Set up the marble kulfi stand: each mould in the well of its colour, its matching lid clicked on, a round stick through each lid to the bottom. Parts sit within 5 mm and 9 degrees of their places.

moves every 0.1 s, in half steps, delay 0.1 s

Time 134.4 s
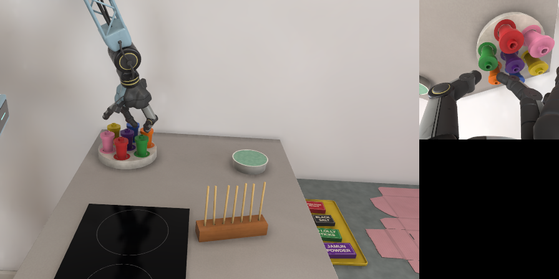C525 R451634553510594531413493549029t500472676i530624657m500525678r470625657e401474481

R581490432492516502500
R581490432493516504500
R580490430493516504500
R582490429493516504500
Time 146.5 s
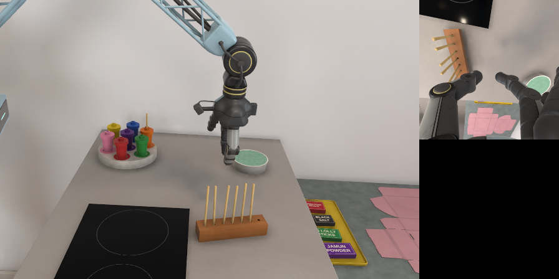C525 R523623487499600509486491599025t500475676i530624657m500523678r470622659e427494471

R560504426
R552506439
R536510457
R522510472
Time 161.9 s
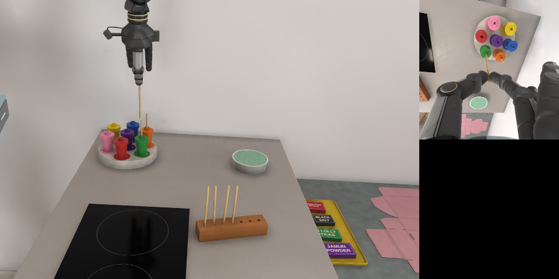C525 R442592560500599512486489598001t500486675i530608670m500510678r470596676e370461489

R455554548
R471562528
R487554511
R496536501
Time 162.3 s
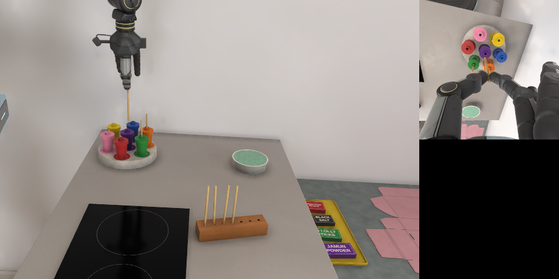C525 R433604570499599511486489598001t500486675i530608670m500510678r470596676e375464494

R499516498
R499504498502500499500
hold
hold
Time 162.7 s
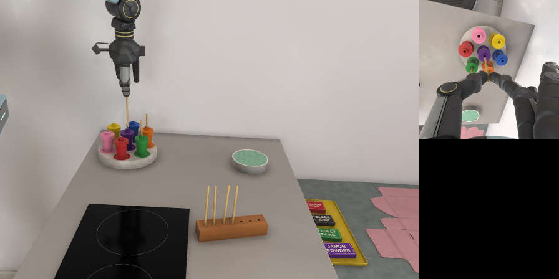C525 R433607569499599512486488598001t500486675i530608670m500510678r470596676e376464494

R498506501498500501500
R496512501
R499516503498500501500
R500520500
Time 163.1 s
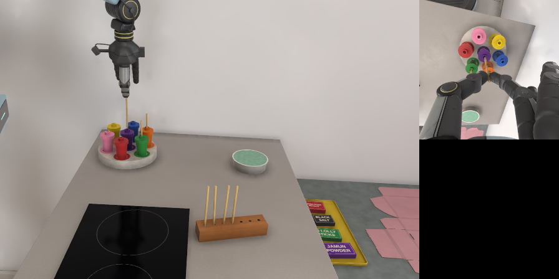C525 R433609570499599511486489598001t500486675i530608670m500510678r470596676e377465496

R499532498
R499546498
R500562500
R500572500
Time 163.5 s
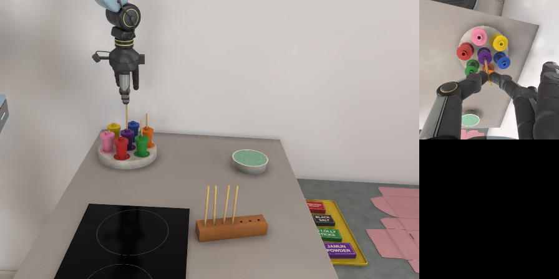C525 R433617570499599511486489598001t500486675i530608670m500510678r470596676e383468500

R498568501e532524534
R498554501
R500536500
R501524497
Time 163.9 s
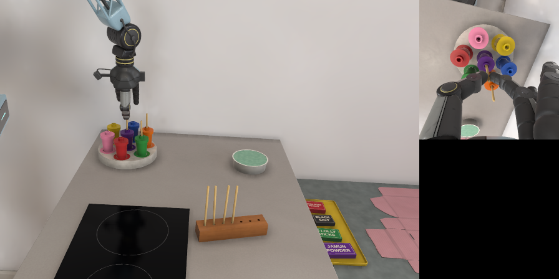C525 R432631570498599511486489598001t500486675i530608670m500510678r470596676e390473506

R499512498
hold
hold
hold
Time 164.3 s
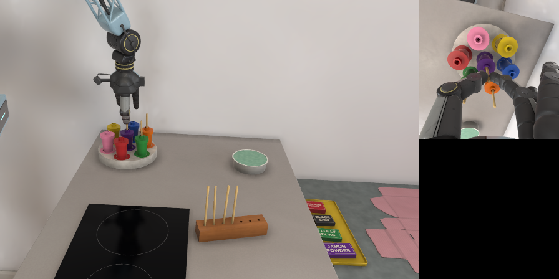C525 R432633570499599511486489598001t500486675i530608670m500510678r470596676e390473506

R502500499t500506498m500492497r500499500
Rt500502499m500497499
R499500498t500499500m500501500r500501500
Rr500501500
Rt500499500
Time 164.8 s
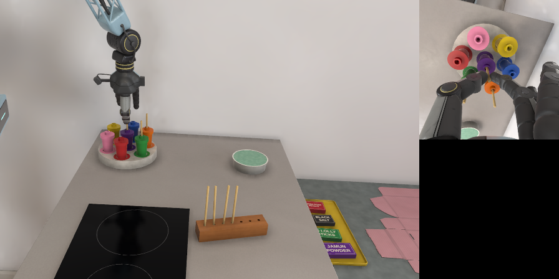C525 R433633570499599511486489598003t500485675i530608670m500512678r470596676e390473506

R500498500t500499500m500500499
R500496500t500497500m500503500
R500490500t500492500i500506496m500509500r500509495
R500476500t500489500i500507495m500511500r500517490
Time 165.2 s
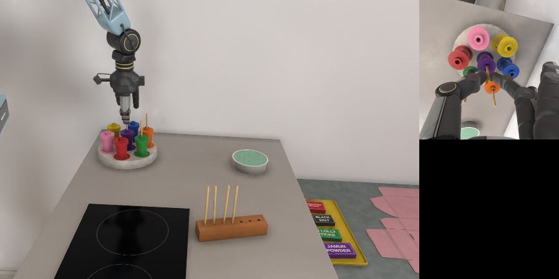C525 R433632570499599511486489598009t500482676i530609670m500515678r470597676e390473505

R503462497t500492500r500517490
R517456482t500496500i500511492r500516489
R533458464i500509492r500514490
R552470445i500509492r500511492
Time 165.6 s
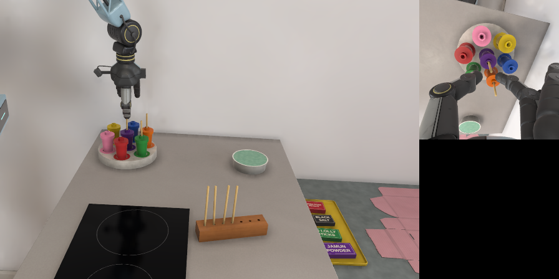C525 R436623566499599511486489598025t500475676i530618663m500523678r470618663e386469500

R564484431498500501500i500505496
R568496425
R568500423i500505496r500501499
R566500424i500503497
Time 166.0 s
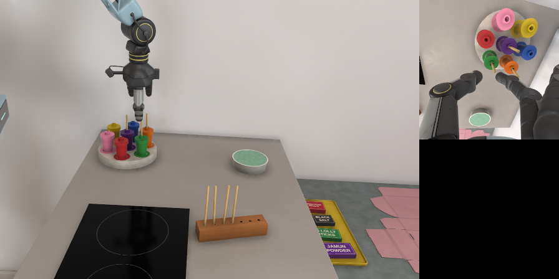C525 R451621550499599510486489598025t500475676i530623659m500523678r470623659e390469492

R566500426i500502498
R566502426i500502498r500502498
R568502425i500504496
R568502425
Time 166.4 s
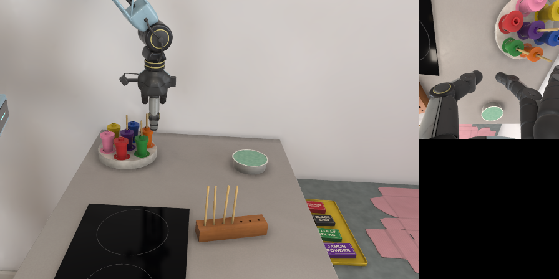C525 R465621534499599510486489598025t500475676i530622660m500523678r470623659e396471485

R566502424497500499500
R566502426
R566502426r500503497
R566502426
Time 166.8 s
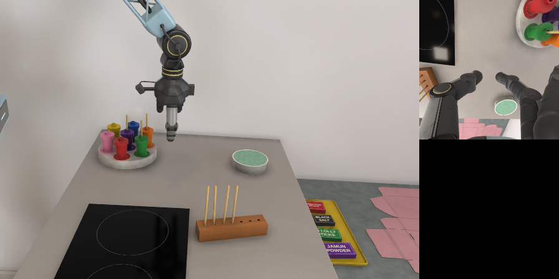C525 R480622517499600510486490599025t500475676i530622659m500523678r470623659e403475478

R568500425
R566502426e532520477
R566502426
R566502426
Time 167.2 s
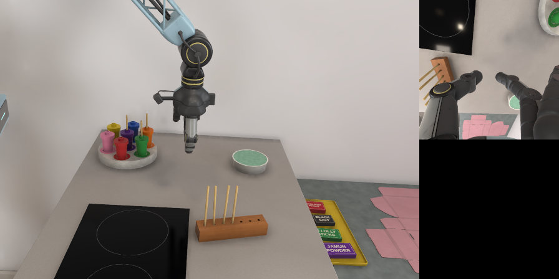C525 R495622501499600510486490599025t500475676i530622659m500523678r470622659e410479472

R568500425497500499500
R568500423
R566502426
R566504426
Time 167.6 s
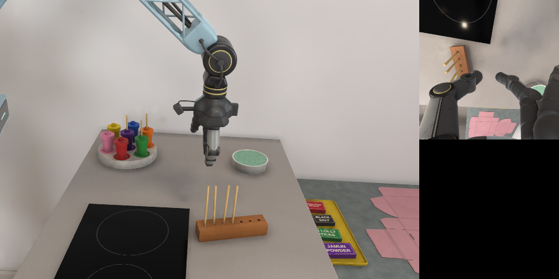C525 R510622484499600509486491599025t500475676i530622659m500523678r470622659e418486464

R564504427
R559504435
R551506443
R538508460
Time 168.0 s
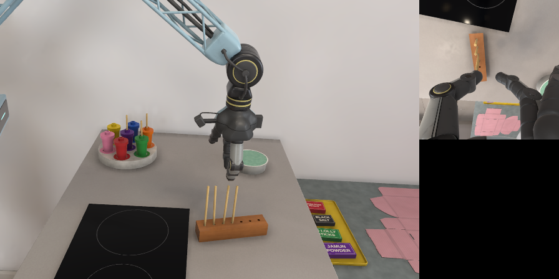C525 R523623469499600509486491599025t500475676i530622659m500523678r470622659e426494458

R522510476
R510506491
R501502497
R500500500498500501500
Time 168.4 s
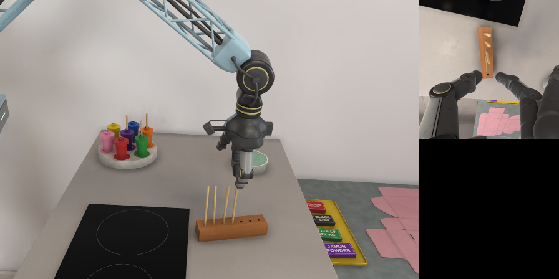C525 R526625466499600509486491599025t500475676i530622659m500523678r470622659e428496456

hold
hold
R498516501t500501500i500503497m500499500r500502498
R497532499t500504500m500496500
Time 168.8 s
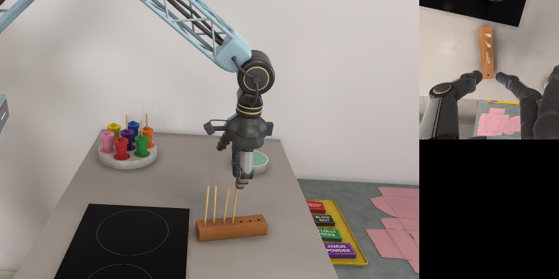C525 R526626466499600508486492599025t500475676i530622659m500523678r470622659e429497457

R497538499
R499530498t500504500i500503497m500496500
R498522501t500504500m500496500
R498516501t500504500m500496500
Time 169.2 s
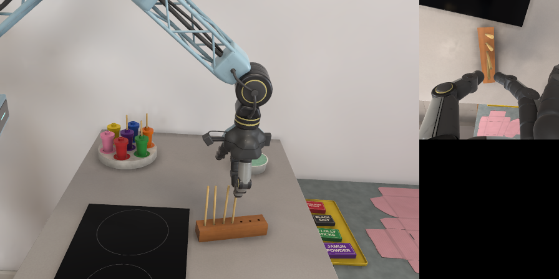C525 R526633466498600508486492599016t500479676i530621660m500519678r470621660e431499456

R500508500t500504500m500496500
Rt500504500m500495500
Rt500504500m500495500
Rt500504500m500495500
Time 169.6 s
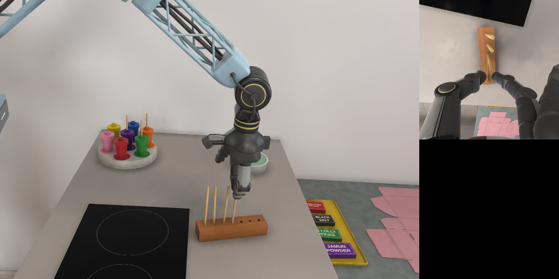C525 R526634466499600508486492599007t500483676i530621661m500513678r470621660e431500456

Rt500504500m500495500
R500498500t500504500m500495500
R500490500t500502499m500496498
R500480500t500504498i500501499m500492496r500500499
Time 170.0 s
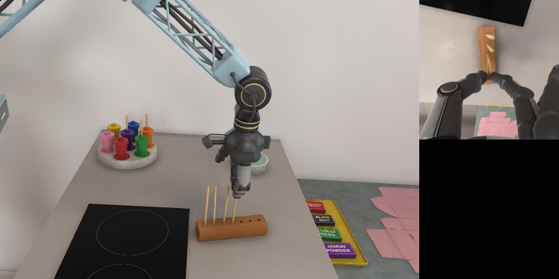C525 R526633466499600508486492599002t500485676i530621661m500511679r470621660e431500456

R500464500t500507497i500496503m500489494r500495504
R496454506i500493506r500493506
R480456528t500508497i500493506m500489495r500493505
R462462552i500495504m500489496r500495503
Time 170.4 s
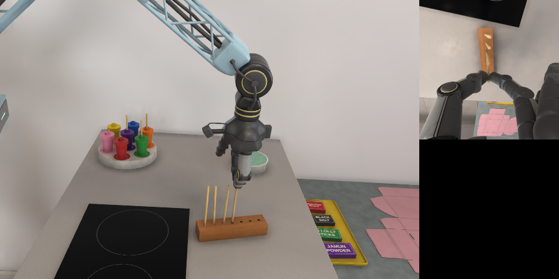C525 R524624468499600508486492599001t500486676i530613666m500510677r470613667e427495457

R449470569i500496503r500496503
R441478576t500507497i500497502r500494504
R440484580r500493504
R440484580498500501500i500498501r500497502
